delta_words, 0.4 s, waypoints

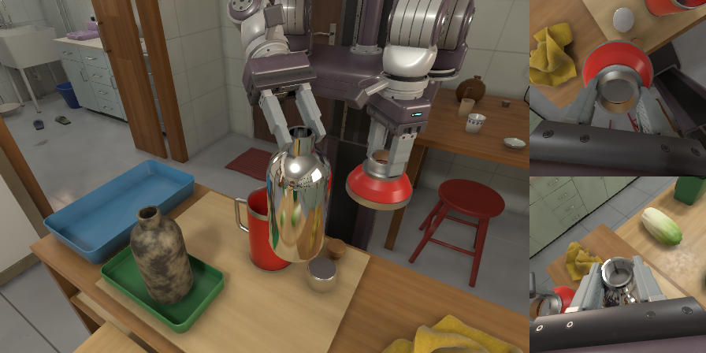R 46 204 390, 30 60 -74, -93 1 -38, 41. L 209 298 473, 0 100 0, -23 0 97, 53. Base. Camera 627, -1 57 82, 100 2 0

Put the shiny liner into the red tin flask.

R left 45 up 5 away 140 tipnear 1 close 8 L left 1 up 1 away 1 tipaway 0 close 10 B500500500
